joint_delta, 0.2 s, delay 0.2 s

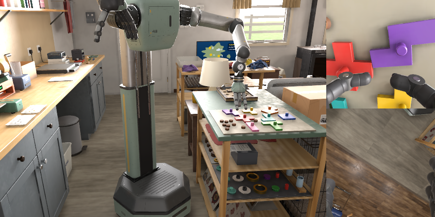R joints -6 139 1 98 -73 47 19, 430 -506 1295, 0 0 -100, 0 100 0, 126, tips 0 -75 145, 23 74 147, 0 74 147, -23 74 147. L joints 73 55 -107 102 -54 -16 87, 474 277 841, 10 -9 -99, -69 71 -13, 23, tips 0 21 129, 23 -98 133, 0 -19 130, -23 -102 129. Torso joints 840. Base. Camera 1276 -1068 1365, -69 64 -33, 69 73 -2

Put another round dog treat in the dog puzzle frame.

R502500500501499500500500 L489344523432465482602501t500499500i500496496m500500500r500500500 B500500500
